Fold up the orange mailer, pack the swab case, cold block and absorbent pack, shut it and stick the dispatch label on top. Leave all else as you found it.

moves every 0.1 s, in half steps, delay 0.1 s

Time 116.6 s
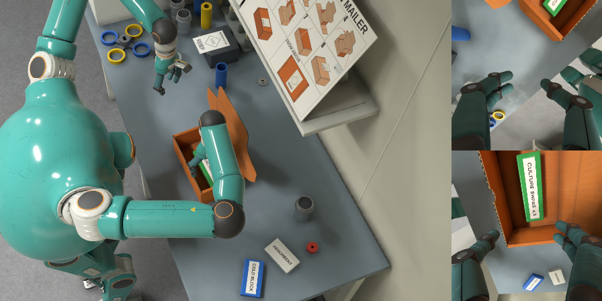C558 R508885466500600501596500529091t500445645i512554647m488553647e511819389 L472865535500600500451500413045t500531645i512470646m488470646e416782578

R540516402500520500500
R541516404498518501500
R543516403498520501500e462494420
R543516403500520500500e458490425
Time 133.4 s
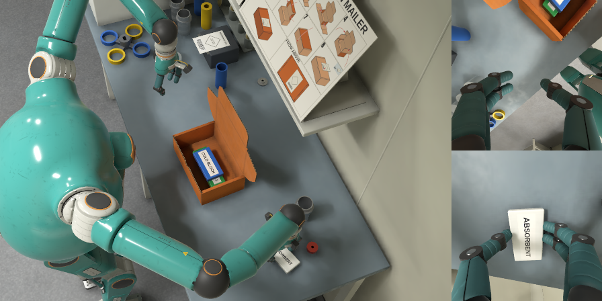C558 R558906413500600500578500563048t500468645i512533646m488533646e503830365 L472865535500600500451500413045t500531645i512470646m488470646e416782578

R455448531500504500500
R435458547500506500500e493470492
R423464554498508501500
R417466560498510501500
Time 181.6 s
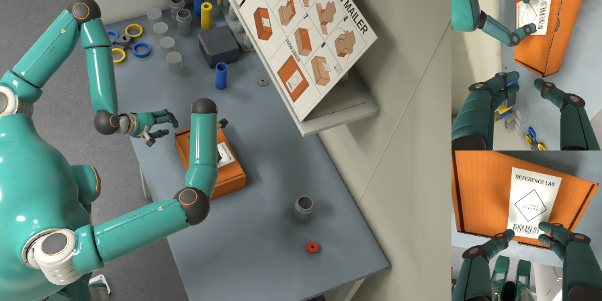C558 R500887482500600501563500422039t500471645i512527646m488527646e492824408 L472873505566567536441575469024t500521645i512480646m488480647e411794543

R498534501 L465476590486506527500
R498528501 L467474589484506528500e362488553
R500518500i500501501 L467474589485506530500
L472476583487506526500
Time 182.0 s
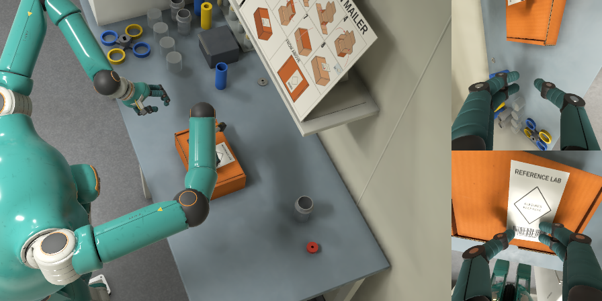C558 R500890482501600501563500422038t500472645i512528646m488527646e491825408 L463867524552582525426557465024t500521645i512480646m488480647e381791555

Rt500499501 L482490552491506517500
Rm500501501 L495494519
L502498503501500502500
R501518497t500498501i500500502
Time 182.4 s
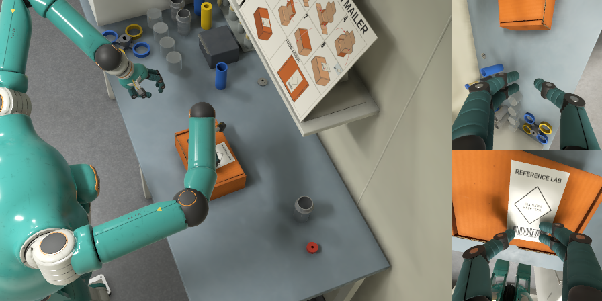C558 R500890482501600501563500422038t500472645i512528646m488527646e491826408 L460866530546587520421550464024t500521645i512480646m488480647e374793557

L503500501
Ri500501502
hold
Rt500498501 L503500501
L504500500
Ri500502502m500502501
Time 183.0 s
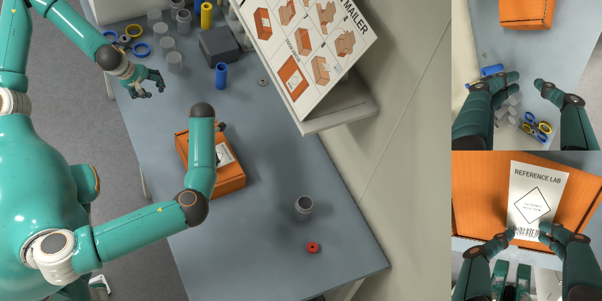C558 R500890482501600501563500422038t500472645i512527646m488527647e491825408 L460866530546586521421550464024t500521645i512480646m488480647e374793557

Rm500502500
hold
Rm500503500
R500504500t500489501i500511502m500510500 Lt500509500i500491500m500491500
R500480500t500478500i500522501m500517500 Lt500518500i500483500m500483500
R505456488498500501500t500476499i500526500 Lt500523500i500477500m500477500
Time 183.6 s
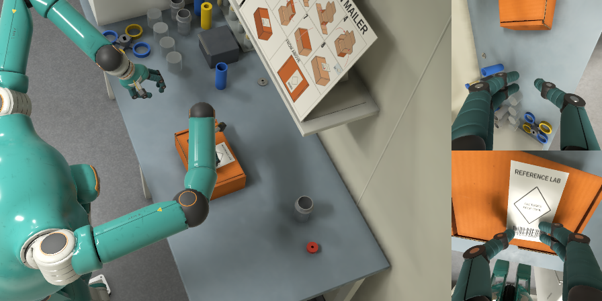C558 R500890482501600501563500422042t500470646i512527647m488531647e491825408 L461866530546587521421550464027t500522645i512478646m488479647e374793557

R511442468t500490499i500514499m500508500 Li500483500
R518448443t500501500i500501499
R524456423t500505500i500496499
R529460411i500496500e517472414
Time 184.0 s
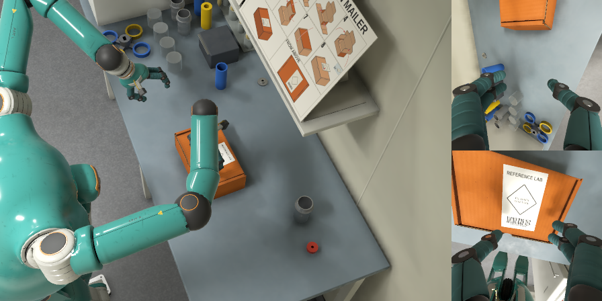C558 R502880475501600500563500422078t500451646i512549647m488544647e493820402 L461865530546586521421550464070t500544645i512457647m488457647e374793557

R531462407
R530460408499502503500
R531458410i500499500
R530462408
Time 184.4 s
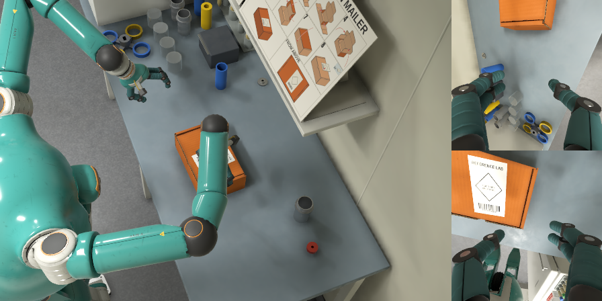C558 R509869454500600501562500422073t500454646i512545647m488544647e496814378 L461865530546586521421550464072t500545645i512456646m488456647e374793557

R530462408
R524470430
R511486468
hold
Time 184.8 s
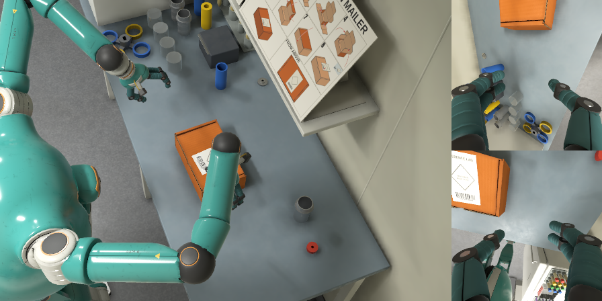C558 R515862438500600501562500422073t500454645i512545647m488544647e494812367 L461866530546586521421550464072t500545645i512456646m488456647e374793557

hold
R500500500
hold
hold
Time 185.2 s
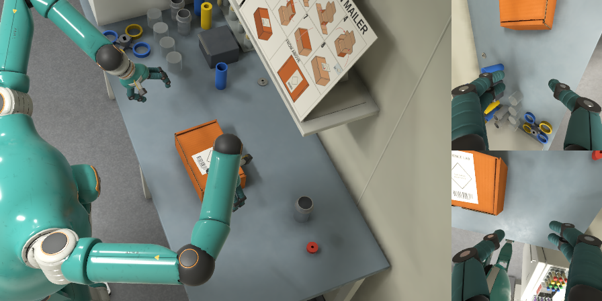C558 R515862437500600500562500422073t500454645i512545647m488544647e494812366 L461866530546586521421550464072t500545645i512456646m488456647e374793557

L497502499
R501502502
hold
hold
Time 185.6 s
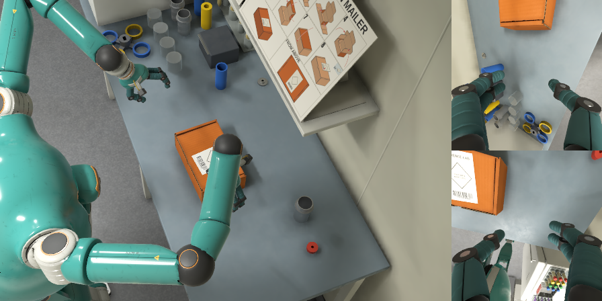C558 R515862437500600500562500422073t500454645i512545647m488544647e494812366 L461866530546586521421550464072t500545645i512456646m488456647e374793557

hold
hold
hold
hold
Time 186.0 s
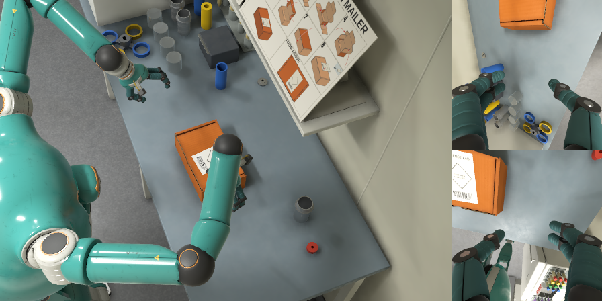C558 R515862437500600500562500422073t500454645i512545647m488544647e494812366 L460866530546586521421550464072t500545645i512456646m488456647e374793557

hold
hold
hold
hold
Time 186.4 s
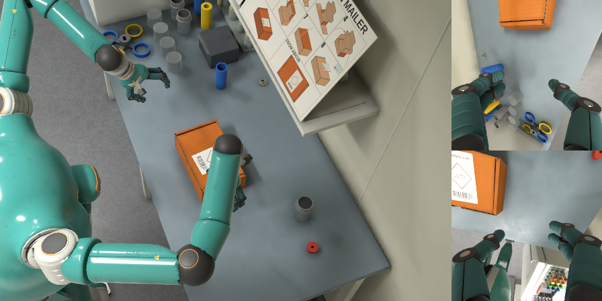C558 R515862437500600500562500422073t500454645i512545647m488544647e494812366 L460866530546586521421550464072t500545645i512456646m488456647e374793557

done
